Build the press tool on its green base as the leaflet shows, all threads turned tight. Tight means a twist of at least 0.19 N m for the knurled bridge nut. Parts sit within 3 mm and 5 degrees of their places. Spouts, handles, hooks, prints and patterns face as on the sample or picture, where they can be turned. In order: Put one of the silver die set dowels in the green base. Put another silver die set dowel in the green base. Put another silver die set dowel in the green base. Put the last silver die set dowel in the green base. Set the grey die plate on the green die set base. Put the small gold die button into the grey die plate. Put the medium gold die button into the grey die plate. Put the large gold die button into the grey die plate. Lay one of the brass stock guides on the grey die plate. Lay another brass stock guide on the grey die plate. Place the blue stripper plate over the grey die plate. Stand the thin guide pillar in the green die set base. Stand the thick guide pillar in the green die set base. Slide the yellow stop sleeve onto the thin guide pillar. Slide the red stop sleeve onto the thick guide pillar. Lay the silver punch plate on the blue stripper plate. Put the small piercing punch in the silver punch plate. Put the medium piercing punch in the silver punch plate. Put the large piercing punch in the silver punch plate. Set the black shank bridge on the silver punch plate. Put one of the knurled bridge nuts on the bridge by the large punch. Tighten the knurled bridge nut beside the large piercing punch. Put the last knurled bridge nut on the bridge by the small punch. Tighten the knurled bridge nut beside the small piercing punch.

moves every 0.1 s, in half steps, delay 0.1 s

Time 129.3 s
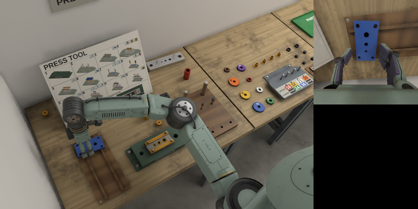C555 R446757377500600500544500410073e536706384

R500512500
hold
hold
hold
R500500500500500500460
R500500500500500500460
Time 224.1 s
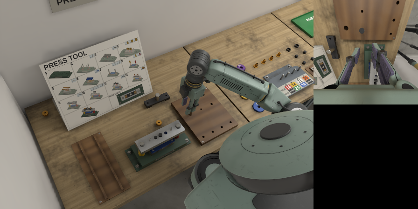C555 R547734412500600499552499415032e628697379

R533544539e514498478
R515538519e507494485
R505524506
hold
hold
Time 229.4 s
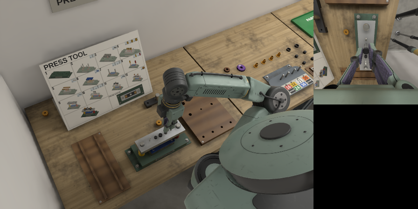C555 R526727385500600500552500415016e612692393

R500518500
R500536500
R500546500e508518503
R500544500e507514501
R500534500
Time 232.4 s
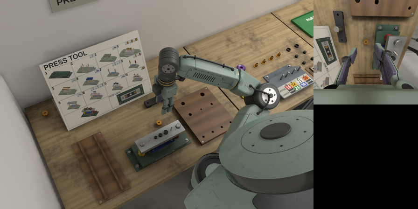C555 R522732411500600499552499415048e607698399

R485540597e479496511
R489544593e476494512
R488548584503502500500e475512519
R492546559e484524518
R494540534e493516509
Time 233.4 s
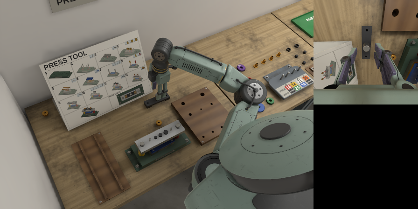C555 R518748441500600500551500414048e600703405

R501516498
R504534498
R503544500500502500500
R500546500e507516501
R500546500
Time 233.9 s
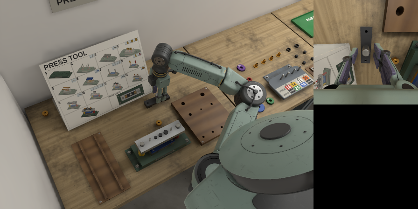C555 R518755441500600500550500414044e601706406

R501540498
R500524500
hold
R500500500
hold
R500500500500500500460
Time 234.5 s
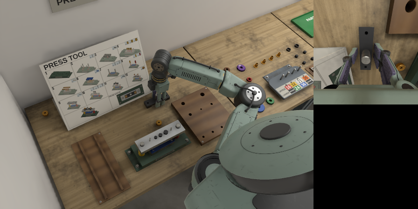C555 R519762440500600500550500413044e602710406

R500500500500500500460
R500500500500500500460
R500500500500500500461
hold
hold
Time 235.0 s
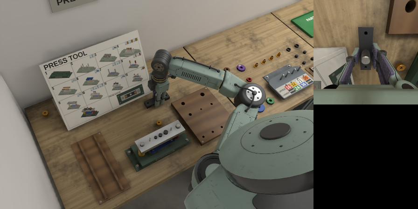C555 R519762440500600500550500413032e602710406

hold
hold
hold
hold
R500496500
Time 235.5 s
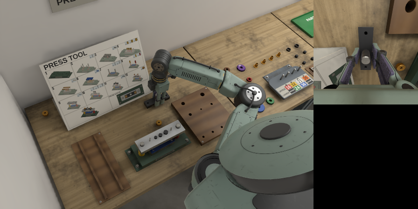C555 R519762440500600500550500413031e602710406

R500490497
R501470486
R502450468e510470487
R502440446
R502434428
R502436416500498500500
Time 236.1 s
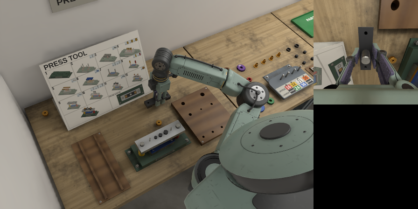C555 R519754434500600500550500413031e603705404

R505440412e516464477
R503446411e513464477
R503448411497498500500e512466479
R502448413e508468481
R503448411498498499500e505466481
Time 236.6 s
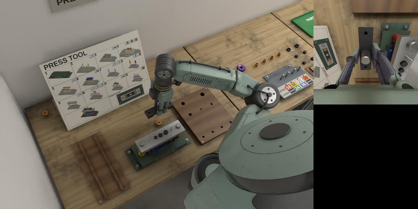C555 R519740414499600501551501414031e608696398

R503452411e502466481
R503456408e503468482
R503468418e503476487
R501484433497498500500e496496502
R500502457e493516515
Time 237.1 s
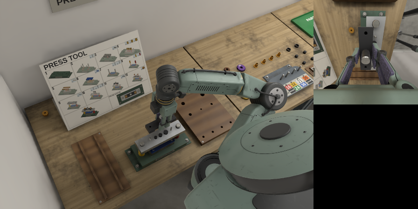C555 R520728388500600501552501415031e608688393

R500516480e495526519
Re497520513
R500502497
hold
R500498500
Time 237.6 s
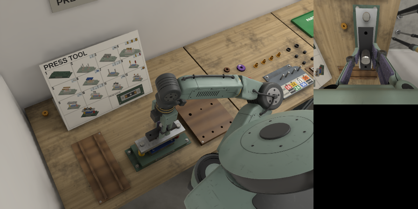C555 R520730382500600500553500415031e607691396

hold
R502500501
R503502500
R503504500
R500506500
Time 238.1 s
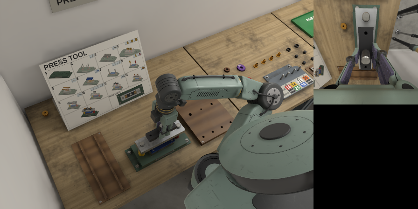C555 R521731382500600500553500415031e607692396

R500508500
R500508500
R500506500
hold
hold
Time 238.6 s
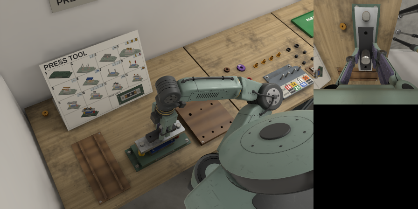C555 R521733382500600500553500415031e608693397

hold
R501506498
R501516498
R500520500
R500516500
hold
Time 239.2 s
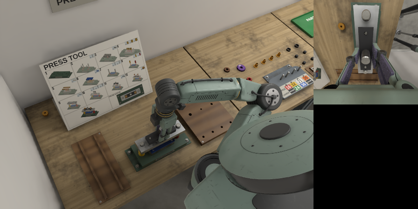C555 R521737382500600499553500415031e608695397

R500500500
hold
hold
R500498500
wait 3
R500500500500500500510
R500500500500500500507
hold
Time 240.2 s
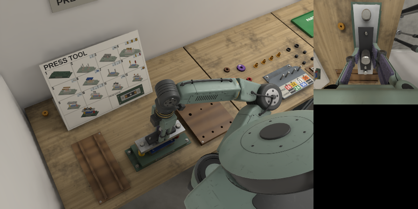C555 R521737382500600500553500415033e608695398

hold
hold
hold
R500486500
R500472500
R501462498
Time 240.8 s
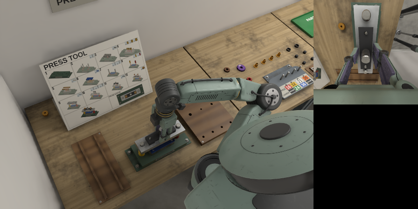C555 R521735382500600500553500415038e608695398

R500460500
R500460500e496478492
R500458500
R502448501
R501440506
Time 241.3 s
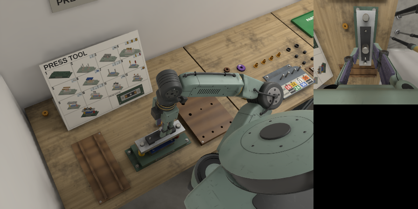C555 R521724382500600500553500415038e607690396

R499438512e489474491
R500448520
R500480530
R501516541
R500548553
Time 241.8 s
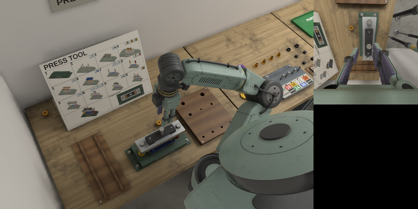C555 R521713387500600500553500415038e604686395

R500568558e512540514
R499578560
R499582560e514542511
R498586554e518520496
R500586548503502500500e518514493
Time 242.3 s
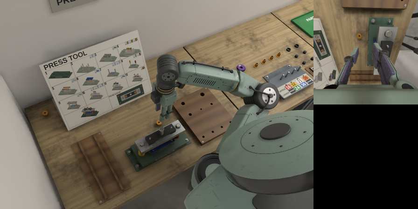C555 R521730401500600499553499415038e607697399

R502590537e513530503
R500586523e511540509
R500572513e508532506
R501548506
R500524500
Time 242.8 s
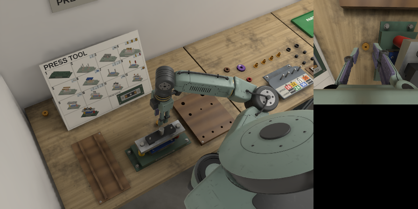C555 R521752410500600499552499415038e610704400

hold
R500500500
hold
R500502500
R500514500
R500528500
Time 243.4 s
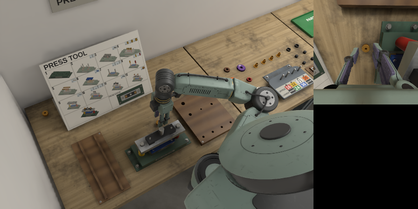C555 R521756410500600500552500415038e610706400

R500530500
R500524500
R500512500
R500504500
hold
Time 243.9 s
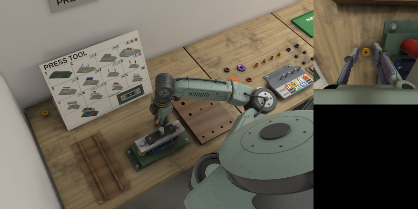C555 R521762410500600500552500415038e610709401

hold
R500500500500500500462
hold
hold
hold
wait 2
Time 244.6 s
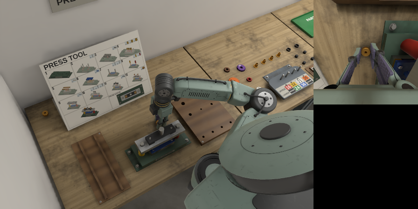C555 R521762410500600500552500415024e610709401

hold
hold
hold
hold
R500496500
